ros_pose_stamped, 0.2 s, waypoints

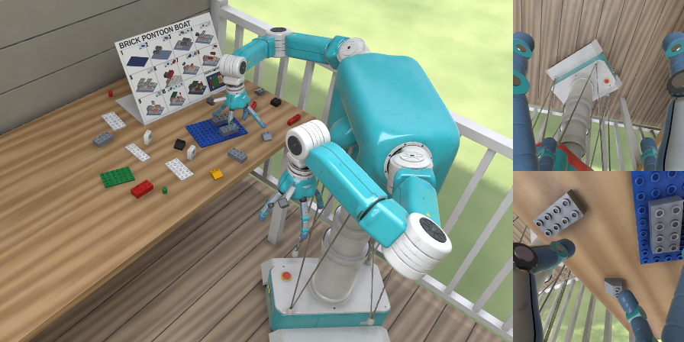R 403 -252 101, -16 9 -98, -53 -85 1, 58, tips 0 -35 123, 97 0 108, 0 36 123, -95 0 110. L 333 329 302, 0 0 -100, 97 24 0, 126, tips 0 73 123, 73 0 123, 0 -73 123, -73 0 123. Base. Camera 566 1072 1134, -13 -72 -68, -99 9 10
right_pose: {position: {x: 0.4028, y: -0.2519, z: 0.1010}, orientation: {x: -0.957, y: 0.275, z: 0.089, w: 0.021}}
right_gripper: {position: 0.0581}
right_thumb: {thumb_x: 0.0000, thumb_y: -0.0354, thumb_z: 0.1230}
right_index: {index_x: 0.0965, index_y: 0.0000, index_z: 0.1083}
right_middle: {middle_x: 0.0000, middle_y: 0.0361, middle_z: 0.1228}
right_ring: {ring_x: -0.0949, ring_y: 0.0000, ring_z: 0.1098}
left_pose: {position: {x: 0.3326, y: 0.3289, z: 0.3015}, orientation: {x: 0.615, y: 0.789, z: 0.000, w: 0.001}}
left_gripper: {position: 0.1261}
left_thumb: {thumb_x: 0.0000, thumb_y: 0.0727, thumb_z: 0.1231}
left_index: {index_x: 0.0728, index_y: 0.0000, index_z: 0.1231}
left_middle: {middle_x: 0.0000, middle_y: -0.0728, middle_z: 0.1231}
left_ring: {ring_x: -0.0728, ring_y: 0.0000, ring_z: 0.1231}
base: {forward: 0.0000, left: 0.0000, turn_left: 0.000}

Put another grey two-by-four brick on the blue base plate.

right_pose: {position: {x: 0.4097, y: -0.2070, z: 0.0803}, orientation: {x: -0.942, y: 0.322, z: 0.089, w: 0.027}}
right_gripper: {position: 0.0467}
right_thumb: {thumb_x: 0.0000, thumb_y: -0.0278, thumb_z: 0.1210}
right_index: {index_x: 0.0955, index_y: 0.0000, index_z: 0.1094}
right_middle: {middle_x: 0.0000, middle_y: 0.0238, middle_z: 0.1198}
right_ring: {ring_x: -0.0956, ring_y: 0.0000, ring_z: 0.1090}
left_pose: {position: {x: 0.3326, y: 0.3289, z: 0.3015}, orientation: {x: 0.615, y: 0.789, z: 0.000, w: 0.000}}
base: {forward: 0.0001, left: 0.0000, turn_left: -0.001}
